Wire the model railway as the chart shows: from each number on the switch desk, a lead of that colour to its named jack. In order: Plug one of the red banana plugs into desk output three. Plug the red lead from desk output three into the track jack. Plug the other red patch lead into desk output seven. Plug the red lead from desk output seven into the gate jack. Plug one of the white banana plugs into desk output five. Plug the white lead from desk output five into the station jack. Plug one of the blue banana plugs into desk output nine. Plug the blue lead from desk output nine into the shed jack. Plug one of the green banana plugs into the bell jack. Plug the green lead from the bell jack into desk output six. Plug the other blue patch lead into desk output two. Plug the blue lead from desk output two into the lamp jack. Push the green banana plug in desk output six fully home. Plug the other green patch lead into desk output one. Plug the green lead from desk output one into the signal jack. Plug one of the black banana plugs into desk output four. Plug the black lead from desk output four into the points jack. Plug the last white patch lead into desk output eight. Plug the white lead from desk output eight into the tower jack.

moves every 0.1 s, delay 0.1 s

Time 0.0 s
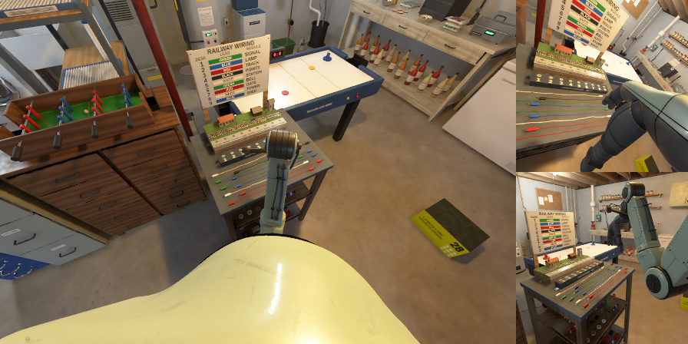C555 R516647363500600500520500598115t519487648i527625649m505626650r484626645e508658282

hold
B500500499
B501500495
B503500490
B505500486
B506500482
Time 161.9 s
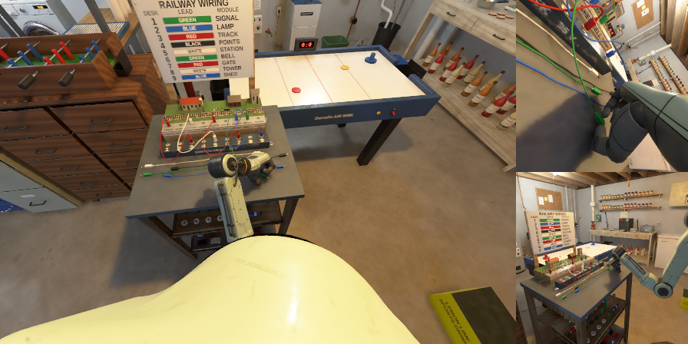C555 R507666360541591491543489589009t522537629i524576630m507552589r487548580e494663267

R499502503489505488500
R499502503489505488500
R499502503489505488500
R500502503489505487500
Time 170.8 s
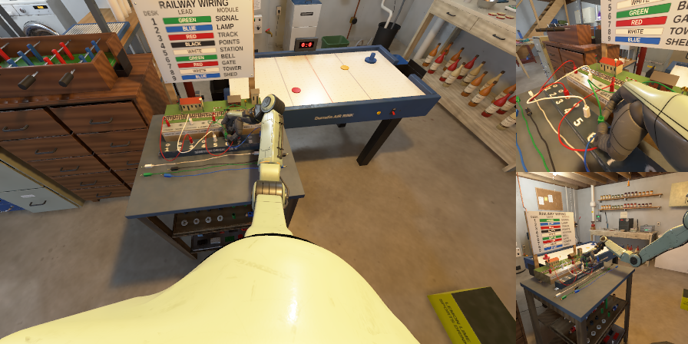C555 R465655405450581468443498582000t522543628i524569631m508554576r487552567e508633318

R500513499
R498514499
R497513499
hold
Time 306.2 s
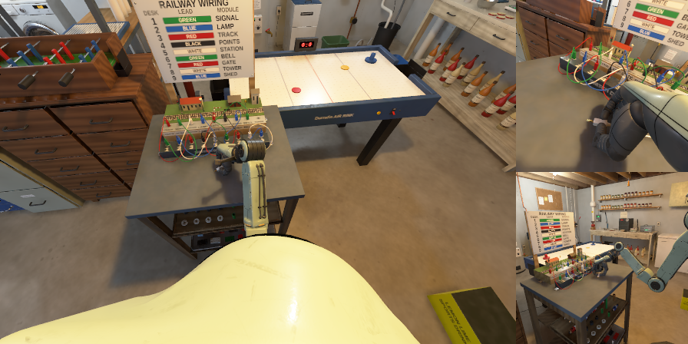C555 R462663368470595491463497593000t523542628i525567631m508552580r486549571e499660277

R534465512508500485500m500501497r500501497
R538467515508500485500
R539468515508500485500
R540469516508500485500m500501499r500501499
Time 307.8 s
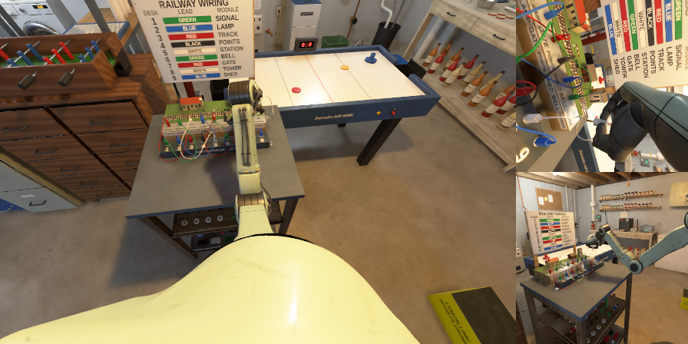C555 R502627423554577535458489590000t523542628i525567631m508554576r486551567e494638313

R498535520511499485500
R498532508511499485500
R498523501508499488500
R498511499
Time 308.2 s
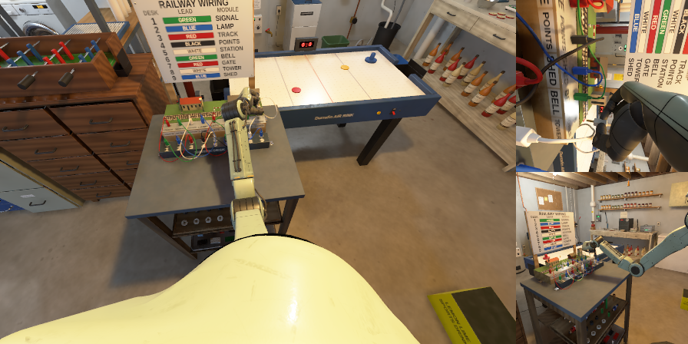C555 R503639437571555545454487588000t523542628i525567631m508554576r486551567e491642307

hold
Rt501518491i503482489m500500499r500501500
Rt501513494i503486493m500500498r500501499
Rt500510495i501489494
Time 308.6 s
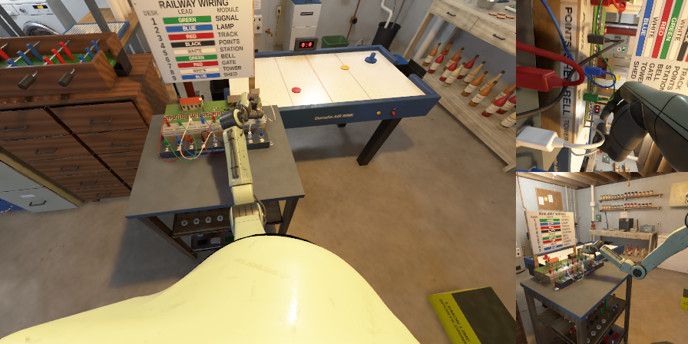C555 R502642437573550547453486587000t523542629i525567631m508554576r486552567e491644305

Rm500501500
Rm500500501
hold
hold
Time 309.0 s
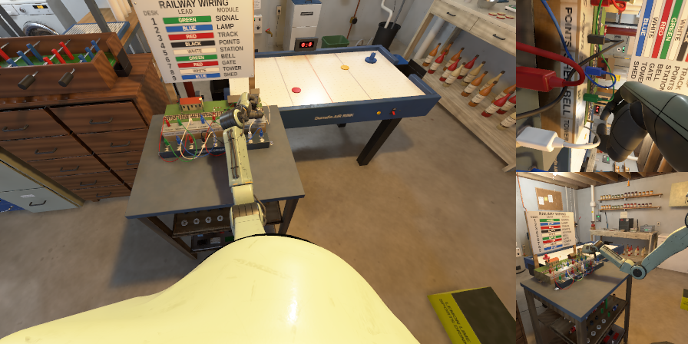C555 R502642437573550547453486587000t522541629i524567631m508555575r486552566e491644305

hold
hold
hold
hold
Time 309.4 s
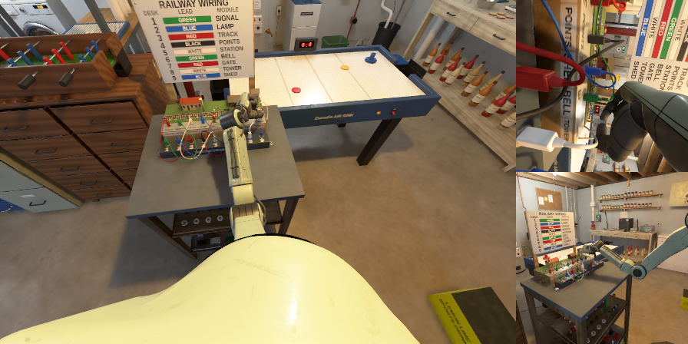C555 R502642437573550547453486587000t522541629i524567631m508554575r486552566e491644305

hold
hold
hold
hold
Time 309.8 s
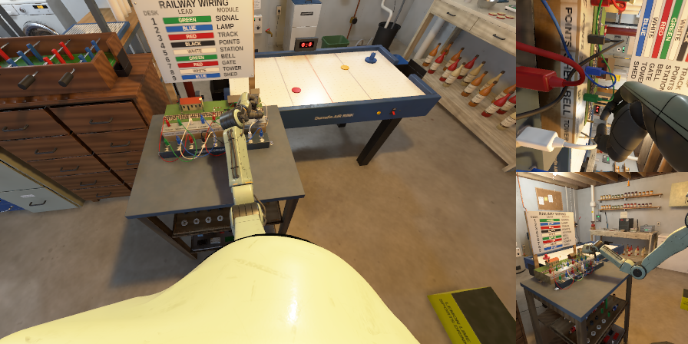C555 R502642437573550547453486587000t522541629i524567631m508554575r486552566e491644305

hold
R500503499
R500506499500500499500
R500506499
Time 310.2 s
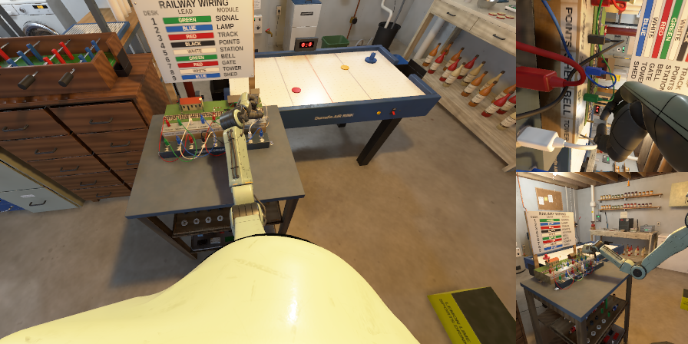C555 R502642437573550547453486587000t522541629i524567631m508554575r486552566e491645305

R500505500
R500505500
R500505499
Rt502512495i503488494m500500501r500500501
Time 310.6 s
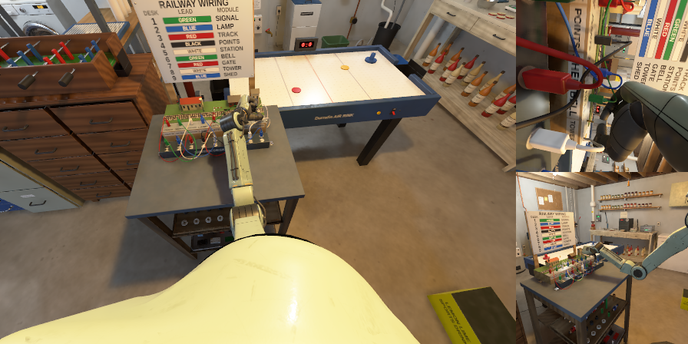C555 R502645437573549547453486587000t522541629i524567631m508554575r486552566e491645304

Rt502514494i503486492
Rt502516492i503484490
R501502500500500500500t502517491i501482489
Rt503519489i502480487
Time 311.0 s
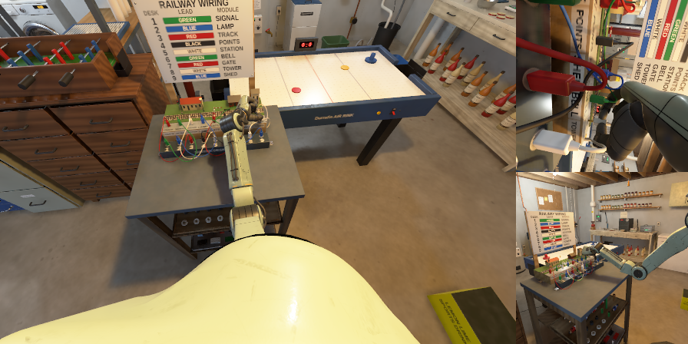C555 R502645436573549547453486587000t522542629i527567632m508554576r486552567e491645304

Rt504521488i504478485
hold
R501503500
R501506500
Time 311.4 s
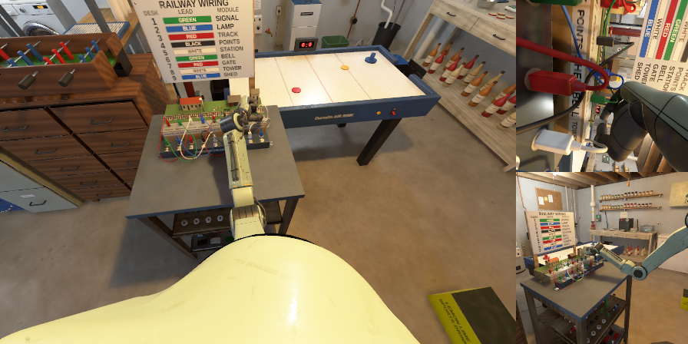C555 R502645436573549547453486587000t522542629i524567632m508554576r486552567e491645304

R501509500
R502511500
R502511499
R501514499
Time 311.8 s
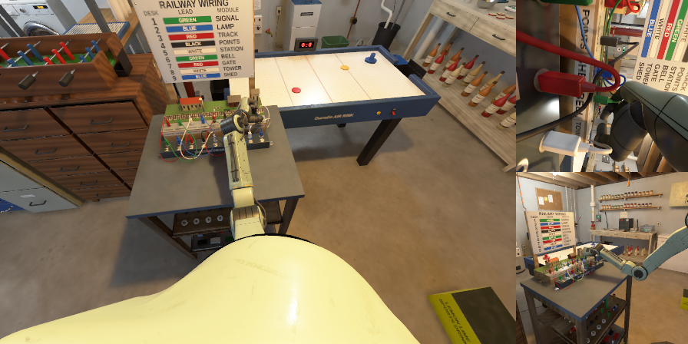C555 R502647437573549548453486587000t521542629i524567632m508554576r486552567e491646303

R502516500
R503516501
R503512501
R503512501
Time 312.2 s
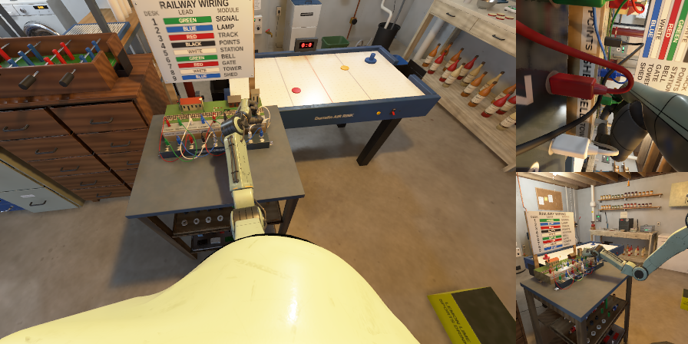C555 R502649437573549548453485587000t521542628i524568632m508554576r486552567e492646303

hold
hold
R501506501
R500501501
R500499501
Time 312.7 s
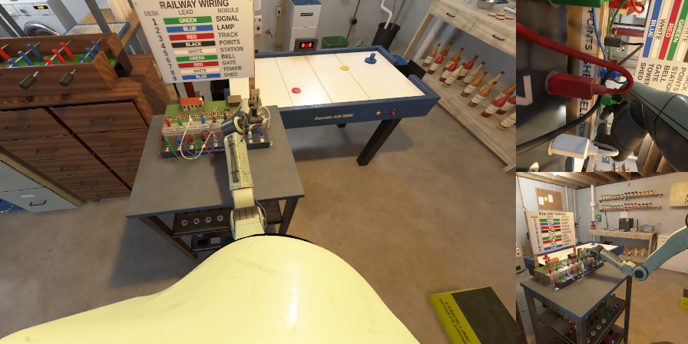C555 R502649437573549548453485587000t521542628i524568632m508554576r486552567e491646303

R500497500
R501496500
R501497501
hold
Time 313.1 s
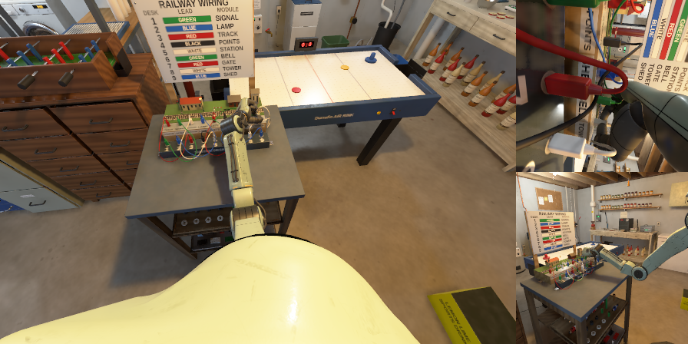C555 R502648436573550547453486587000t522542629i524567632m508554576r486552567e491646303

hold
hold
R500498500
hold
R500501500
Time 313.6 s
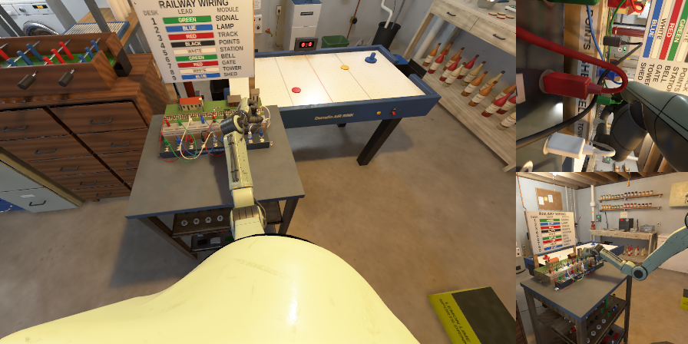C555 R502648436573549547453486587000t522542629i524567632m508554576r486552567e491646303

R500507500
R500511500
R500508500
R500506500t504520489i505480487r500499501
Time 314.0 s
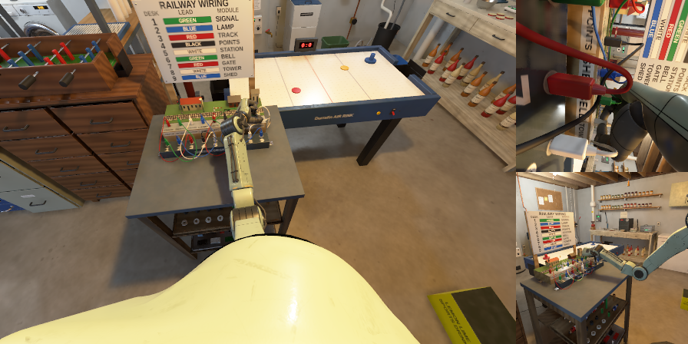C555 R502649437573549548453485587000t521542629i524567632m508554576r486552567e491646303

Rt503512494i503489492m500499505r500498504
R501505500t501500499i500503497m500499507r500497508
Rt501494501i499510499m500498510r500499507
Rt501492502i498510500m500499509r500499507
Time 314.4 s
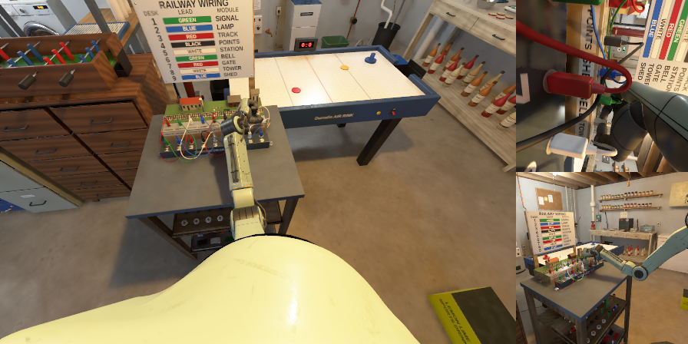C555 R502649437573549548453486587000t522542628i525569630m508553582r486549573e491646303

Rt501493501i498508500r500499505
Rt500498500i499502500
Rt500500499
R497498498i500499500
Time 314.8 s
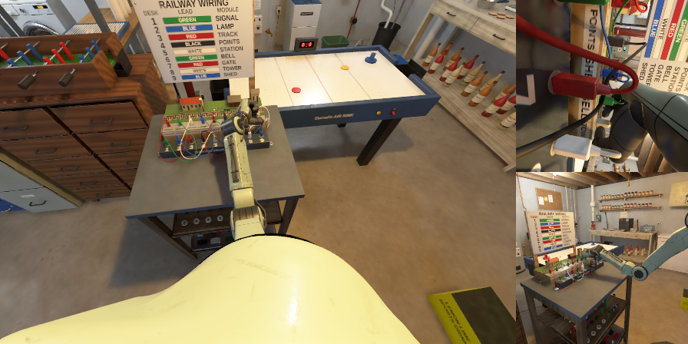C555 R502649437573549547453486587011t522535629i523578630m508552589r487548579e491646303

R492490495499498500500i500499500
R487479489498497500500
R485468480498498500500
R485465471497498501500
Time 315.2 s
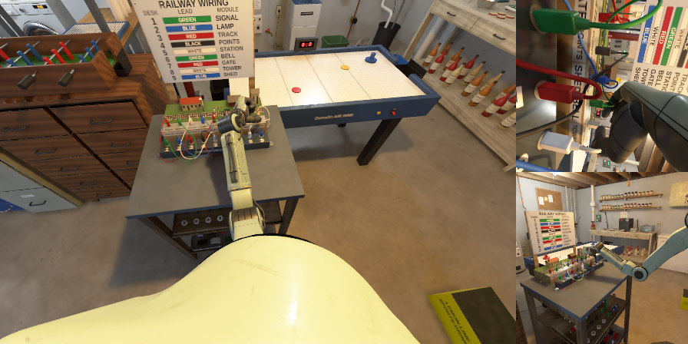C555 R498643433572550549450488586011t522535629i523577630m508552589r486548579e490646302

R485468464497497501500
R487473459497497500500
R488478456497498500500
R489482454497498501500
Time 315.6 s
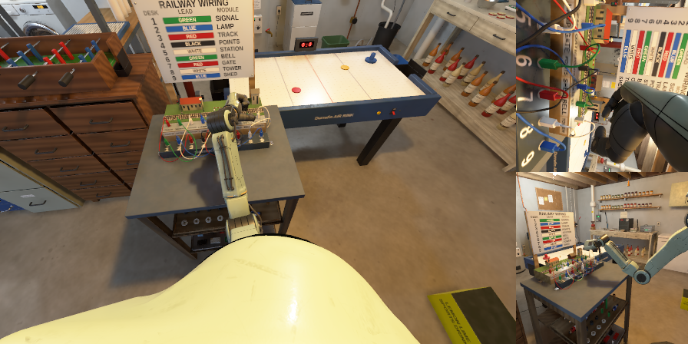C555 R491630416568553551446490583011t522535629i523577631m508552589r486548579e488649297

R489486452497498501500
R489490450497498500500
R489493450497499500500
R489495450496499501500
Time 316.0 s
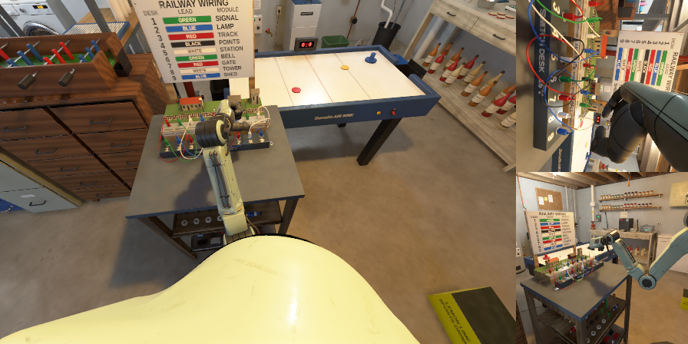C555 R486624395566555552442492581011t522535629i523577631m508552589r486548579e487654289

R489498450496498501500
R490502452497498500500
R491505457497498500500
R493506467497499501500
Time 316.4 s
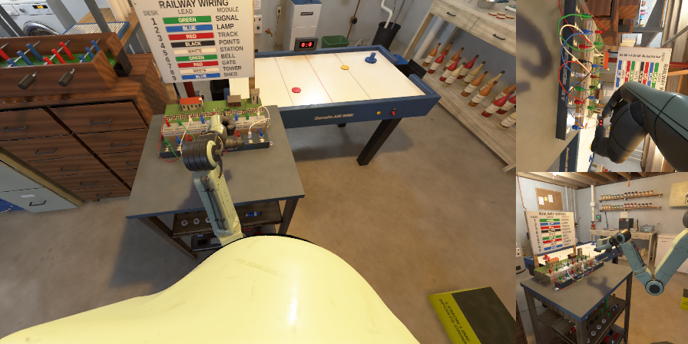C555 R481624373563557553439495579011t522535629i523577631m508552589r486548579e486659278

R497504484
R500502496
hold
R500500500499500500500
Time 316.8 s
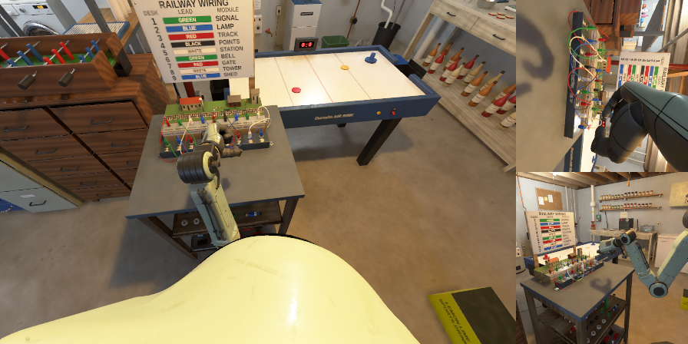C555 R480625367562559552438496579011t522535629i523577631m508552589r486548579e486661273

hold
hold
hold
hold
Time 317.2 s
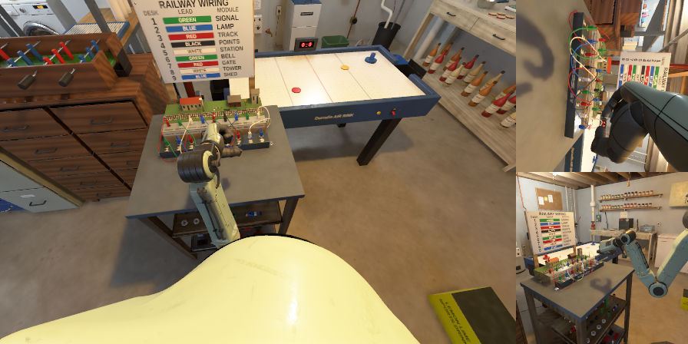C555 R480625367562559552438496578011t522535629i523577631m508552589r486548579e486660274

hold
hold
hold
hold
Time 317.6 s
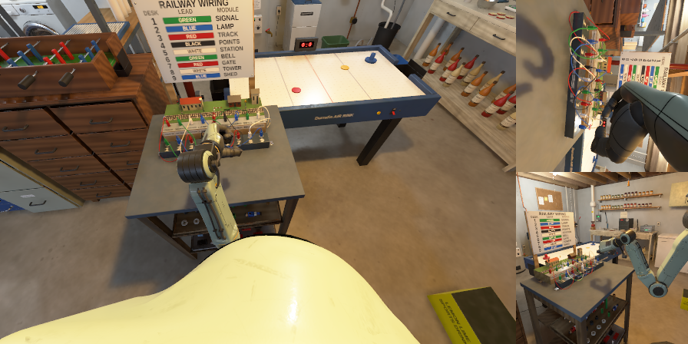C555 R480625367562559552438496579011t522535629i523577631m508552589r486548579e486660274

hold
hold
hold
hold
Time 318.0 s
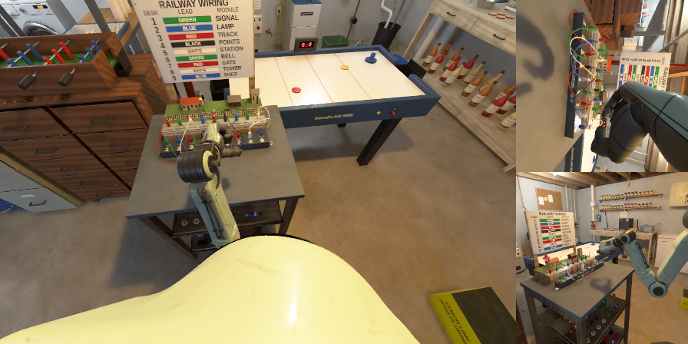C555 R480625367562559552438496579011t522535629i523577631m508552589r486548579e486660273

done
